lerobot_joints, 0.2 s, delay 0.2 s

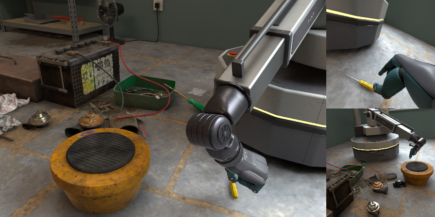R joints -31 65 162 20 -101 -121, 417 270 63, -14 -31 -94, -91 42 0, 10, tips 15 27 122, 15 68 123, 6 36 87, -9 31 78, -18 32 70. Torso joints 15. Camera 793 685 517, -31 -84 -45, -94 34 3
{"j1.pos": -30.7, "j2.pos": 65.4, "j3.pos": 161.7, "j4.pos": 20.4, "j5.pos": -101.4, "j6.pos": -120.5, "grip.pos": 11, "thumb_x.pos": 15.2, "thumb_y.pos": 27.2, "thumb_z.pos": 121.7, "index_x.pos": 15.3, "index_y.pos": 67.9, "index_z.pos": 122.9, "middle_x.pos": 5.8, "middle_y.pos": 36.1, "middle_z.pos": 87.1, "ring_x.pos": -8.6, "ring_y.pos": 31.2, "ring_z.pos": 78.0, "little_x.pos": -18.0, "little_y.pos": 31.9, "little_z.pos": 70.0, "t1.pos": 15.0}

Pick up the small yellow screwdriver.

{"j1.pos": -30.1, "j2.pos": 64.6, "j3.pos": 165.0, "j4.pos": 20.0, "j5.pos": -100.8, "j6.pos": -121.3, "grip.pos": 11, "thumb_x.pos": 15.2, "thumb_y.pos": 26.9, "thumb_z.pos": 121.7, "index_x.pos": 15.3, "index_y.pos": 68.2, "index_z.pos": 122.6, "middle_x.pos": 5.8, "middle_y.pos": 36.2, "middle_z.pos": 87.2, "ring_x.pos": -8.7, "ring_y.pos": 31.2, "ring_z.pos": 77.6, "little_x.pos": -17.3, "little_y.pos": 32.2, "little_z.pos": 69.7, "t1.pos": 15.9}
